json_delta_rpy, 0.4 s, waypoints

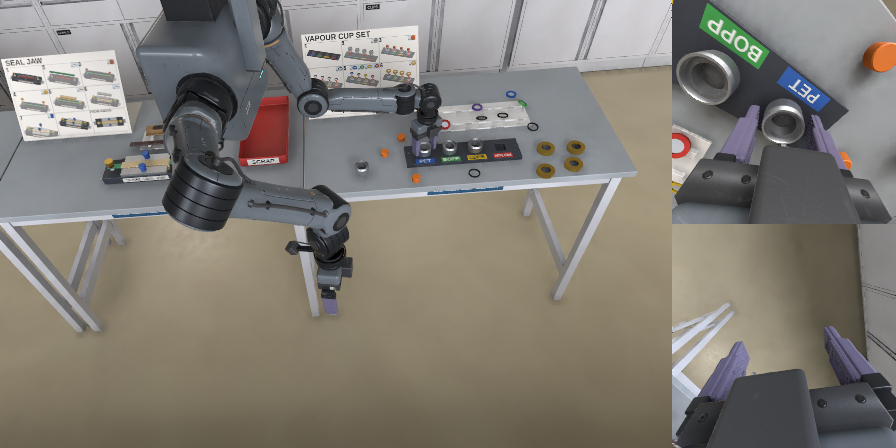R 322 -382 234, 0 0 -100, 0 -100 0, 94. L 517 337 38, -1 0 -100, -81 -59 1, 59. Base. Camera 485 -1020 1265, -14 62 -77, 99 14 -6

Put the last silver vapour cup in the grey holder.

{"right": {"position": {"x": 0.0, "y": 0.1, "z": 0.0}}, "left": {"position": {"x": -28.7, "y": -7.9, "z": 52.7}, "rotation": {"roll": 0.0, "pitch": -0.1, "yaw": 0.0}}, "base": {"forward": 0.1, "left": -0.1, "turn_left": 0.0}}
